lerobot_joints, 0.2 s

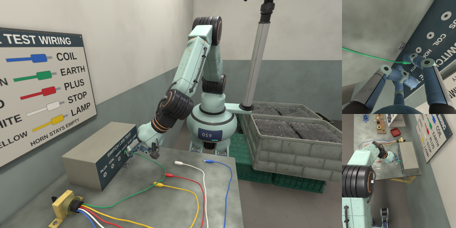R joints 11 30 92 -49 50 114, 505 -254 847, 0 -61 -79, -1 -79 61, 29, tips 0 28 102, 17 10 147, -16 10 146. Torso joints 156. Base. Camera 959 5 1204, -89 -24 -38, -26 97 -2
{"j1.pos": 10.7, "j2.pos": 30.4, "j3.pos": 92.5, "j4.pos": -48.7, "j5.pos": 50.0, "j6.pos": 114.1, "grip.pos": 20, "thumb_x.pos": 0.0, "thumb_y.pos": 28.5, "thumb_z.pos": 102.1, "index_x.pos": 16.6, "index_y.pos": 9.9, "index_z.pos": 146.8, "middle_x.pos": -16.4, "middle_y.pos": 9.9, "middle_z.pos": 146.3, "t1.pos": 156.4, "forward.pos": 0.0, "left.pos": 0.0, "turn_left.pos": 0.0}

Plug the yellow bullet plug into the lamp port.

{"j1.pos": 10.1, "j2.pos": 29.6, "j3.pos": 92.1, "j4.pos": -48.0, "j5.pos": 51.1, "j6.pos": 113.4, "grip.pos": 20, "thumb_x.pos": 0.0, "thumb_y.pos": 28.3, "thumb_z.pos": 102.4, "index_x.pos": 16.6, "index_y.pos": 9.6, "index_z.pos": 147.0, "middle_x.pos": -16.6, "middle_y.pos": 9.9, "middle_z.pos": 145.7, "t1.pos": 156.4, "forward.pos": 0.0, "left.pos": 0.0, "turn_left.pos": 0.0}
